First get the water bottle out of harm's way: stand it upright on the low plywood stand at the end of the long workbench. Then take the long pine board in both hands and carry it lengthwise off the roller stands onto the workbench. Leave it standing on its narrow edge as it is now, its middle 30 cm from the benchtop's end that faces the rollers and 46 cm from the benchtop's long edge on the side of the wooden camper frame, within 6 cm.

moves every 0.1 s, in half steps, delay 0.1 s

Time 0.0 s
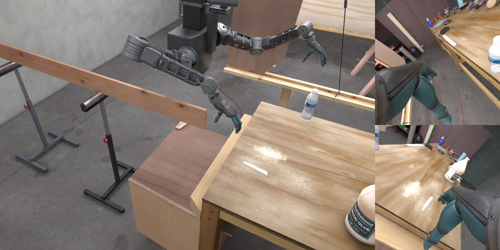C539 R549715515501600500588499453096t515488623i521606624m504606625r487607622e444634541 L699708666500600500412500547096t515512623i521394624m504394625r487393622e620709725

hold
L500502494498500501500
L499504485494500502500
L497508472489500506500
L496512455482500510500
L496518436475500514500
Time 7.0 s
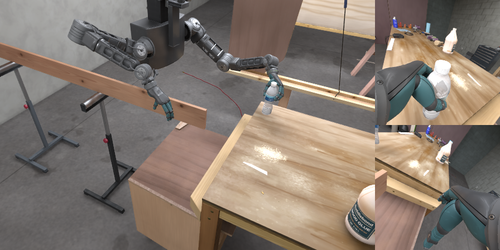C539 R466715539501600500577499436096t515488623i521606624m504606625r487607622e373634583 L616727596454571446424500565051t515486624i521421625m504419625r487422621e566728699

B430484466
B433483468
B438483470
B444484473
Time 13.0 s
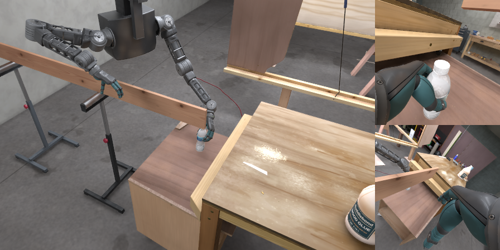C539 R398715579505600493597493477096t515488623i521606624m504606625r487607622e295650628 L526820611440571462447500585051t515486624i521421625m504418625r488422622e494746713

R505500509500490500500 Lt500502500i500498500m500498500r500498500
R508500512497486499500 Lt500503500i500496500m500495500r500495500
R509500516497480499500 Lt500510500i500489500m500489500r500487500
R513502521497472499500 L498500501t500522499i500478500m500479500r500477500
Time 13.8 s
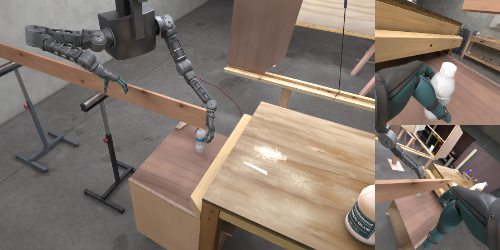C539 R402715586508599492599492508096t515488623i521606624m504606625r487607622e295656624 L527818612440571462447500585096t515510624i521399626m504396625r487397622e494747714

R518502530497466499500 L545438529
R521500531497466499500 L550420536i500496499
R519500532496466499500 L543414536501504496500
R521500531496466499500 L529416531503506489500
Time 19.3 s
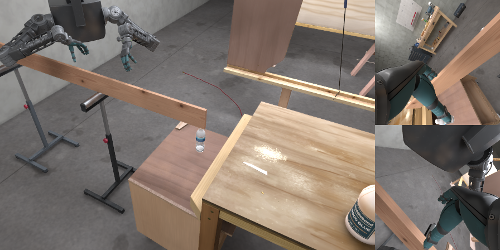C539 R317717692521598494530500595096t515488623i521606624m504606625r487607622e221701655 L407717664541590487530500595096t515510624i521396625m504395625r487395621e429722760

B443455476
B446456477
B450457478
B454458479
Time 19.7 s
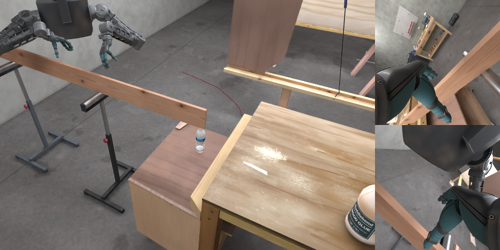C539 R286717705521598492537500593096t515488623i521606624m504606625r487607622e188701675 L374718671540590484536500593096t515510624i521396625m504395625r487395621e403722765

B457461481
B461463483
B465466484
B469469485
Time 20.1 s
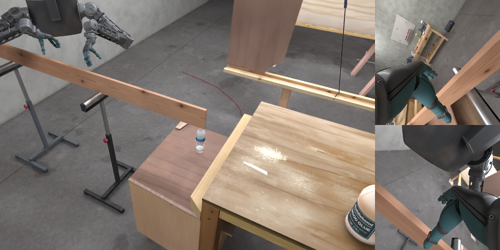C539 R261717716520598491542500591096t515488623i521606624m504606625r487607622e161701692 L347718677539590482541500591096t515510624i521396625m504395625r487395621e380722770

B473473487
B478477489
B482481491
B486485493
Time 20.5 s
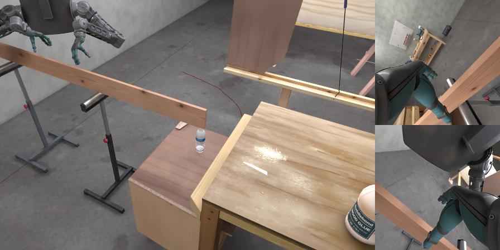C539 R244717723520598490545500589096t515488623i521606624m504606625r487607622e143701703 L328718681538590481545500589096t515510624i521396625m504395625r487395621e365722773

B491490495
B495495498
hold
hold
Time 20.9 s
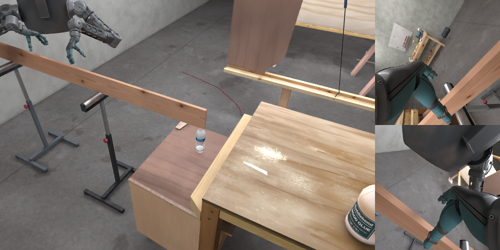C539 R237717726520598490546500589096t515488623i521606624m504606625r487607622e136701707 L321718683538590480546500589096t515510624i521396625m504395625r487395621e360722774

hold
hold
hold
R500508500t500505501i500495501m500494500r500494500 L499508498t500492501i500505501m500506500r500507500
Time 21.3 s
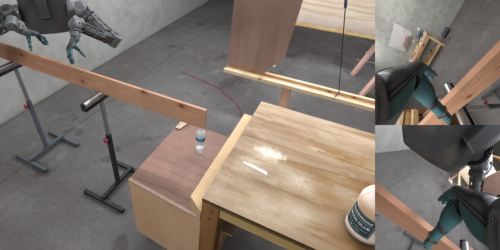C539 R237717726520598490546500589096t515488623i521606624m504606625r487607622e137701707 L321717683538590480546500589096t515510624i521396625m504395625r487395621e360722774

R499520498t500512501i500488501m500488500r500488500 L498518494t500486501i500512501m500512500r500513500
R499540498500502500500t500513501i500486501m500488500r500488500 L495538491500502500500t500487500i500512500m500512500r500513500
R499556496t500513500i500489500m500488500r500488500 L494556487t500490499i500509499m500512500r500513500
R499570496t500512500i500489500m500488500r500488500 L494572489t500489500i500509500m500512500r500513500
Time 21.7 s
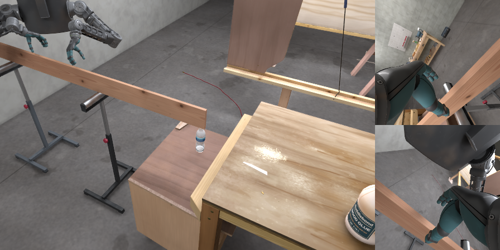C539 R237721726520598490547500588081t515499624i521594626m504596625r488596622e136702708 L321721682538590480546500589076t515498625i521407626m504406625r487407621e359723775

R499578498t500512500i500489500m500488500r500488500 L496578493t500486500i500512500m500512500r500513500
R498576501t500513500i500489500m500488500r500488500 L497578497t500487500i500512500m500512500r500512500
R498566501t500511500i500488500m500488500r500488500 L499568498t500490500i500511500m500512500r500512500
R500548500t500509500i500488500m500488500r500488500 L500550500t500491500i500512500m500512500r500512500
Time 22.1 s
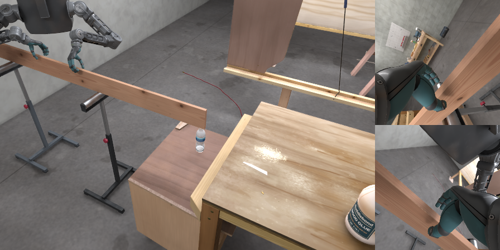C539 R237736725520598490547500588052t515513624i521580626m504581625r488581622e133708713 L320736680538590480547500588048t515483624i521421626m504421625r487422621e358728780

R500530500t500509500i500487500m500488500r500488500 L500530500t500491500i500512500m500512500r500512500
R500514500t500509500i500487500m500488500r500488500 L500512500t500490500i500513500m500512500r500512500
Rt500510500i500488500m500488500r500488500 L500504500t500490500i500512500m500511500r500505500
Rt500511500i500493500m500494500r500494500 Lt500502500i500506500m500506500r500505500
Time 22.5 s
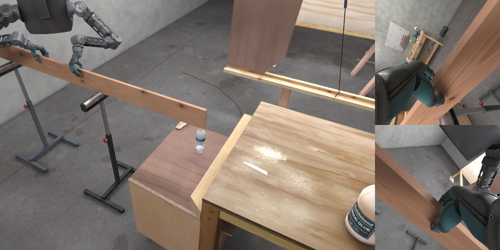C539 R237743725520598490547500588025t515525625i521564626m504566626r488566622e132710715 L320744680538590480547500588022t515473625i521435626m504436626r487438621e357730783

Rt500505500i500498500r500494500 Lt500494498i500503499m500501499r500505500
Rt501512496i499491497m500497498r500497499 Lt502480493i500509496m501504497
Rt503523490i499484493m500493496r501495498 Lt503468487i499515493m501507496r501504498
Rt503527488i499482492m500492496r501494497 Lt504465485i499517492m500508496r501507497
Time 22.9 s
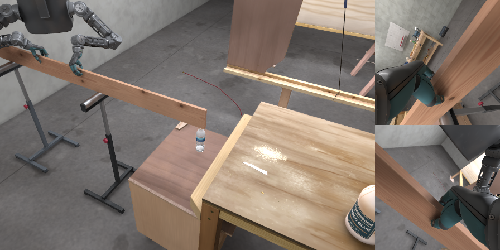C539 R237743725520598490547500588015t515530625i521560626m504560626r487560623e132710715 L320744680538590480547500588015t515471624i521442625m504441625r487442622e357730783

Rt503528489 Li499518492m500509496
Rt504531487i499481492m501493497 L499498498500500500500r501506498
Rt504532486
Rm501493497 Lt504466485
R501496497
hold
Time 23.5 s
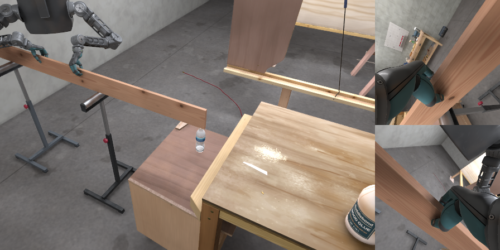C539 R237744725520598490547500588013t515530624i521558625m504559625r488559622e132710715 L320744680538590480547500588013t515470624i520442625m504441624r488442622e357729783

Rt503530487i499482492r500495498
Rt503529488 Lt504467486i500517493r500506497
hold
Rt503528489i499483493m500494497
R499492498t503531487i499481492m500493497 L497494499
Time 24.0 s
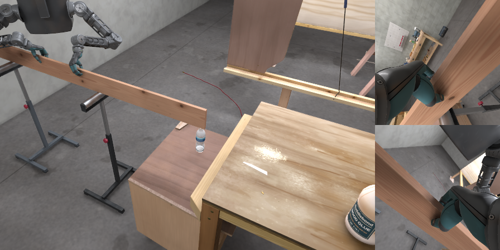C539 R237743725519598490547500588013t515530624i521558625m505559625r487559622e132710715 L320744680538590480547500588013t515470624i522442625m504441625r487442622e357729783

R499486498t503532486i499481491 L498486501
R501472497i500480491 L499470498
R505454496m500492496 L503448497
R521446487 L518434486
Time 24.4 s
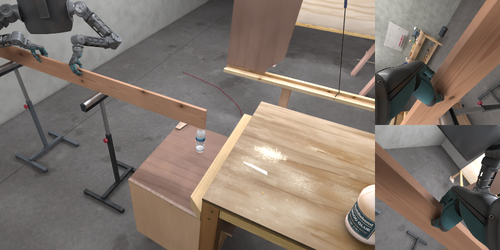C539 R237742725519598490547500588013t516531624i521558625m504559625r487559622e132710714 L320743681538591481547499588013t516470624i523442625m504441625r487442621e358729783

R545448477e550488460 L544434473
R570458464e574494451 L570452463
R590476454t499533485i493482492m500494498r501495498e591500451 L588470453t500467485i497518492
R597490449e598504458 L597488449i497519492r500500501
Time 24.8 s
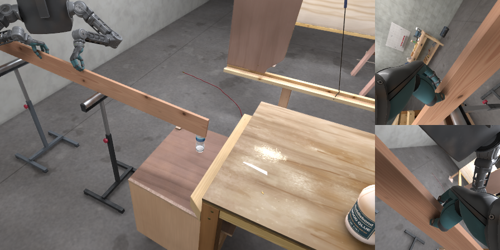C539 R245733722519598490547500588013t519530624i527557625m504558624r487558621e141708707 L327732677538590480547500588013t518469624i523441625m504441625r488446619e360725779

R598496447e600502465 L596494448t500469486i497521491
R599496449e598498470 L597496449t503469487i497524490m501511496
R596494448i496479490m501492496e597490475 L597512449t503484492i498516493r500502500
R595494450e595488482 L600514451t504486494i498514494m500505499
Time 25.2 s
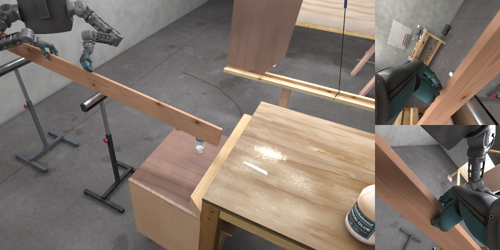C539 R265732711519598490547499588013t516531624i524558626m503559625r487559622e162709700 L347730666538590479547501588000t515451618i522447624m504447622r488446620e362720776

R579494459e579488489 L581510459t500509506i498500502m499500503r500502501
R543494478497500499500i490480490m500495497e541492495 L544504479m499501503
Re510496497 L509504495t500505505i498502501r500501501
Lt501499500i499505498m500502499
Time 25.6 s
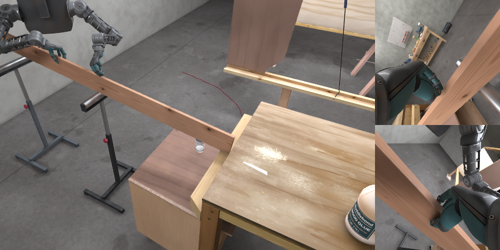C539 R280732703519598490547499588013t516529624i527557625m504558624r488558621e177707698 L363731658537591480547500588000t514456623i522447626m504448625r488448621e362717772

Ri500482492 Lt503482493i499513495m501506497
Lt503476489i499515493m501508496
R500496500500500500500 L502498499m501506497r500499500
L502496499t502495497i499501499m500493500r499490502
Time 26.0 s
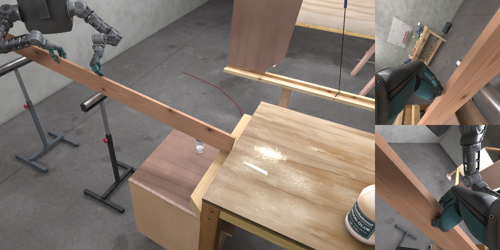C539 R280732703520597490547500588013t515530624i522557625m504558624r488558621e177707697 L363731659538590480547500588000t514455623i523450625m504451625r488449622e362718772

Ri497481491m501494498 L503494497t500524503i498479503m499476502r499478502
L507492496t500537503i498464502m499465502r500469500
L508492493t500536502i499471501m500474500
L510492492t500521499i498481498m501486498
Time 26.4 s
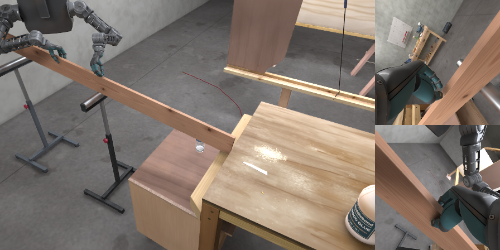C539 R280732703520598490547500588013t516529624i524557625m504558624r488558621e177707697 L364730658538590480547500588025t514471625i523433627m503428627r487428623e362717771

L510494492t501508499i498494498r500495499
L510498492i499497499
Ri495480491m500495498 L510498491
L511498490
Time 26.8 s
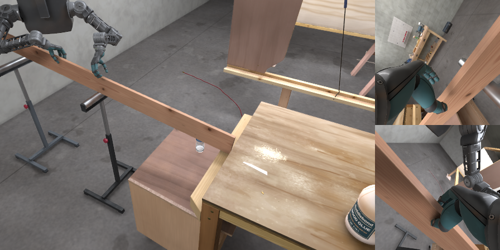C539 R280732703520598490547500588013t516529624i525557625m505558624r488558621e177707697 L366729657538590480547500588061t515491624i521415625m504415625r487415622e362716770

L512498492
L510500492
Rt503534485i494479490 L506500494
L503498497
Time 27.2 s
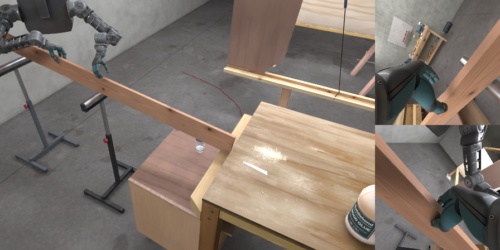C539 R280732703520598490547500588013t516529624i525557625m504558624r488558621e177707697 L368729655538590480547500588062t515492624i521415625m504414625r487414622e361715768

hold
hold
hold
L500508500t500491500i500508500m500508500r500508500
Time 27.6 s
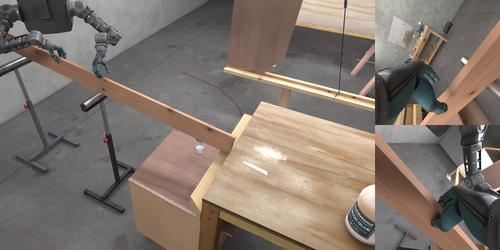C539 R280732704520598490547500588013t516530624i524557625m504558625r488558621e177707697 L368729655538590480547500588062t515492624i521415625m504414625r487414622e361715768

L500520500t500487500i500512500m500512500r500512500
L500540500t500488500i500512500m500512500r500512500
L500556500t500490500i500512500m500512500r500512500
L498566501t500491500i500512500m500512500r500512500
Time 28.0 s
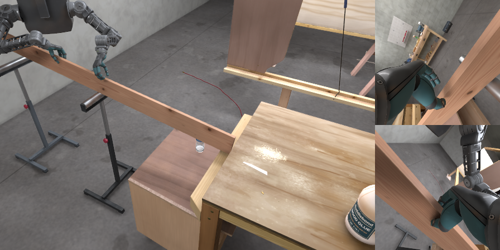C539 R280732703520598490547500588013t516530624i524557625m504558625r488558621e177707697 L369734655538590480547500588038t515479624i521427625m504427625r487427622e361717769

L497564499t500491500i500513500m500512500r500513500
L499550498t500490500m500511500r500506500
L499532498t500502500i500506500m500505500r500506500
Lt500497499i500502499m500500499r500506500
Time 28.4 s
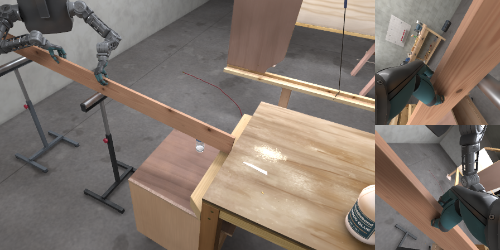C539 R280732704520598490547499588013t516530624i524557625m504558625r488558621e177707697 L369746655538590480547500588016t515472625i521440626m504440626r487439622e359721771

Lt502484495i499508497m500502498
L500500500t503470489i499515493m500506496r501505498
Lt504465485i499517492m500508496r501507497
Li499517492r501508497
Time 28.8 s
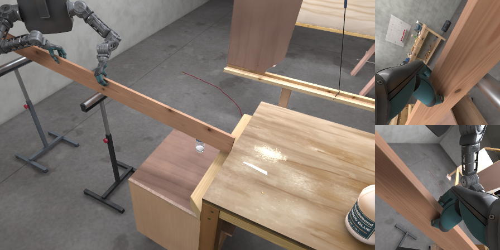C539 R280732704520598490547499588013t516530624i524557625m504558625r488558621e177707697 L368747655538590480547500588013t515471624i521443625m504442624r487442622e359721771

Lt504466485i499518492m501508497r501507497
Lt504466486
R498496501 L497498499r501508497
R494494502 L496496501m500508497r501507497
R490494503497500499500 L490490503497500499500
R485494507497500497500 L487482506497500497500
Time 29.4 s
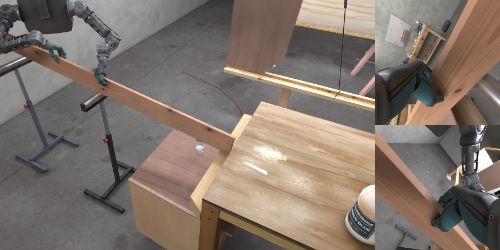C539 R280732704520598490547500588013t516530624i524557625m504558625r488558621e177707697 L368747655538590480547500588013t515471624i522443625m505442624r487443622e359721771

R485494507496500495500 L489474504496500495500
R489494506498500492500 L492464501496500493500
R496492501496500493500t504534485r501494498 L499456496493498492500
R498494501496500493500 L501456497493498492500
